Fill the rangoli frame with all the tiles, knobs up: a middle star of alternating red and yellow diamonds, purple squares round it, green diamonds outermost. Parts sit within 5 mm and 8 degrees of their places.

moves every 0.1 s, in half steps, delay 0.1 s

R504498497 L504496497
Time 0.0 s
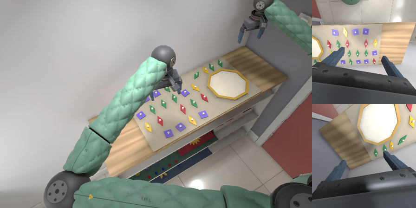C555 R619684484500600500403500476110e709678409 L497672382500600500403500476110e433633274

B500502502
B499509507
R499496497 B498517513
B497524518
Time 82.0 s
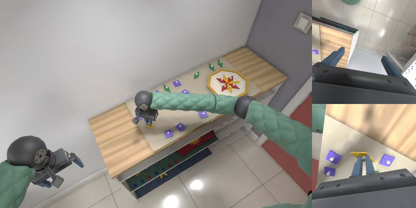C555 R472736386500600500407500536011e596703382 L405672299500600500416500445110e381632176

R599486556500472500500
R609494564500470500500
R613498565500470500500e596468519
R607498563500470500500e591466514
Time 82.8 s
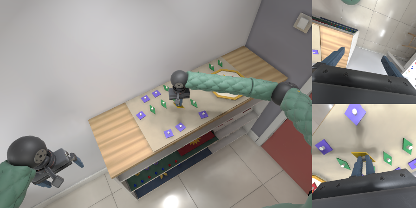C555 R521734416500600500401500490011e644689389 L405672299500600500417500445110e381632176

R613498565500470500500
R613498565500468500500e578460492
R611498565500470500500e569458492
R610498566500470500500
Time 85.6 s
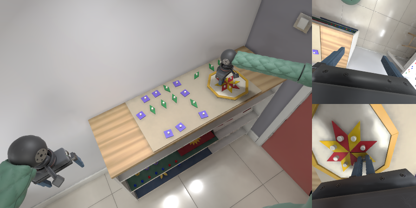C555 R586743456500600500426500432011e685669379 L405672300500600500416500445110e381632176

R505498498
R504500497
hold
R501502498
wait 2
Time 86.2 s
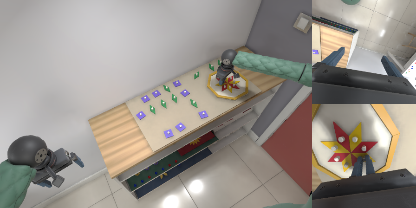C555 R586743456500600500426500432011e686669379 L405672299500600500417500445110e381632176

R501498498
hold
hold
hold
R501496498
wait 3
R501496498500500500512
hold
hold
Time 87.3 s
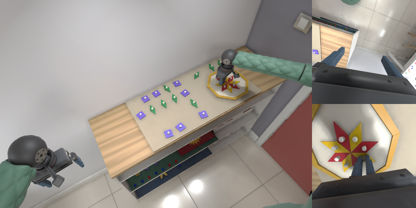C555 R587743456500600500426500432012e686669379 L405672300500600500416500445110e381632176

hold
R499494497
R501484498
R499472497
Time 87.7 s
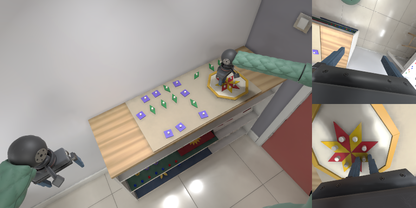C555 R586743456500600500426500432023e686669379 L405672300500600500416500445110e381632176

R493466496500502500500
R479466494500506500500
R448474487500512500500
R417482483500516500500
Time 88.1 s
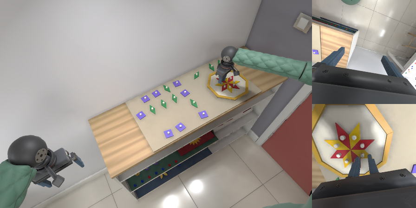C555 R584737456500600500425500434023e685667380 L405672299500600500417500445110e381632176

R399490478501518498500
R389496476500522500500
R386498474500524500500e406536531
R387500475500522500500e402532529
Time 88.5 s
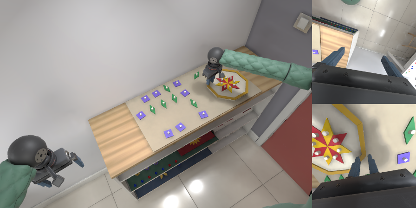C555 R563735451500600500416500445023e671674385 L405672300500600500416500445110e381632176

R389506476502522501500
R394514476502522501500
R408520478500518500500
R428522484500514500500
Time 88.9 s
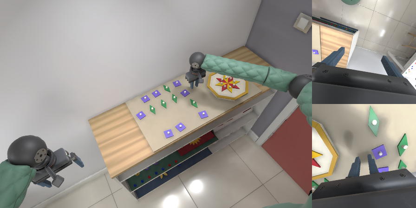C555 R536738446500600500407500462023e648683390 L405672299500600500416500445110e381632176

R460516491502510501500
R487510496
hold
hold
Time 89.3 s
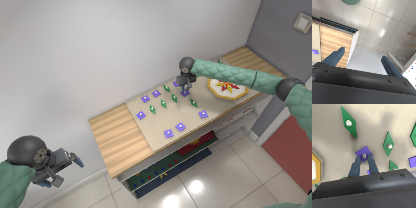C555 R527741444500600500405500468023e643686390 L405672299500600500416500445110e381632176

hold
hold
R501508498
R501518498
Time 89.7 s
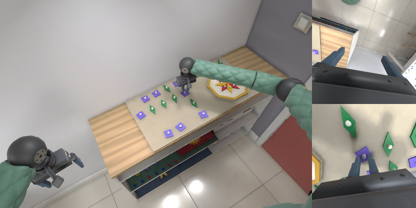C555 R527741444500600500405500468023e643686390 L405672299500600500417500445110e381632176

R503518499497500501500
R503512499
R503506499
R503502499
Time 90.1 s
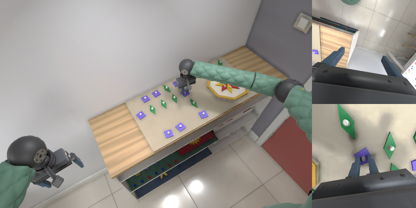C555 R527745444500600499405499468023e642687390 L405672299500600500417500445110e381632176

hold
R503498499
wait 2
R503498499502500501477
hold
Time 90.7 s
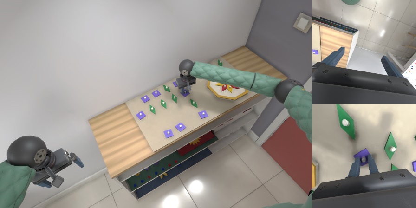C555 R527746444500600499405500468023e642688390 L405672299500600500416500445110e381632176

R503498499500500500500
hold
R502494501
R503476499
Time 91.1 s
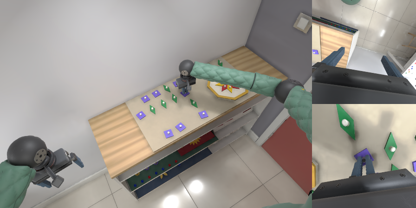C555 R527746444500600500405500468011e642688390 L405672299500600500416500445110e381632176

R504458500e490484511
R512452504500498500500e494478513
R521456508500494500500
R542466519500488500500
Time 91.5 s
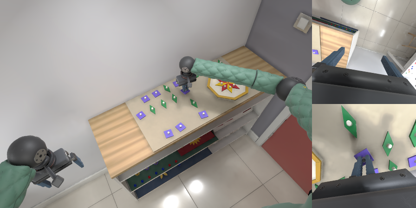C555 R528739444500600500406500467011e644684391 L405672299500600500416500445110e381632176

R568478530500482500500
R588488539499476502500
R600496546500472500500
R601498548500472500500
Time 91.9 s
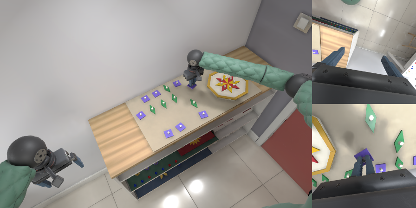C555 R544734452500600500412499452011e657678390 L405672299500600500416500445110e381632176

R597498547500472500500e540474496
R597498544500472500500
R597498547500472500500
R598502545500472500500
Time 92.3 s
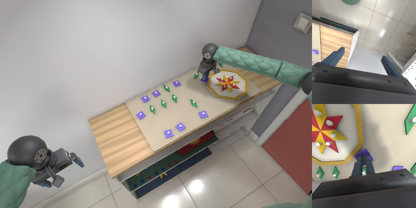C555 R563734461500600500423500436011e666673388 L405672299500600500417500445110e381632176

R595506543503474499500
R580508536503478499500
R565508530500480500500
R537506516500488500500
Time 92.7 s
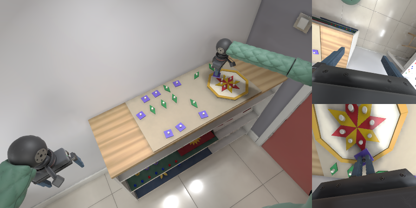C555 R583736471500600500437500422011e676669385 L405672299500600500417500445110e381632176

R517504506
R504500500
hold
hold
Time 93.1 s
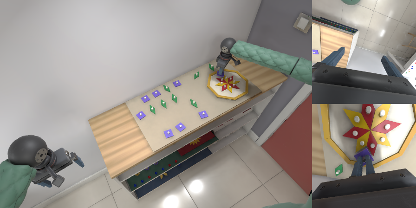C555 R588738474500600500441500419011e677669384 L405672300500600500416500445110e381632176

hold
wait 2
R497496496
R497496496500498500500
hold
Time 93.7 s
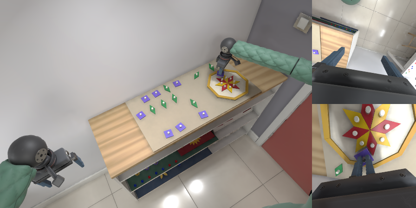C555 R588738474500600500441500419011e677669384 L405672300500600500416500445110e381632176

hold
R501506498502500501500
R501516498504500502500
R499518497505500503500
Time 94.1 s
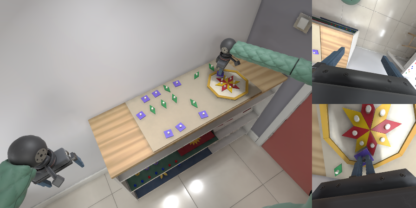C555 R588739474500600501442500419011e677669384 L405672300500600500416500445110e381632176

R499514497505500503500
R502510496
hold
R502498496
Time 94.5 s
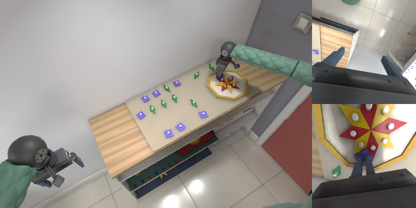C555 R588742474498600503442502419011e678670383 L405672300500600500417500445110e381632176

R503498495498502499500
R503500495495502497500
R501502498495500497500e473504513
hold
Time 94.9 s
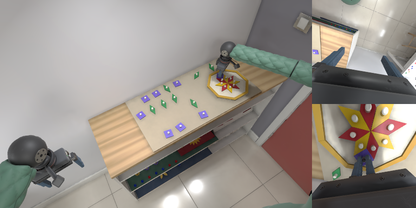C555 R588743473499600501441500419011e678671383 L405672299500600500417500445110e381632176

R501500498
hold
hold
R501498498498500499512
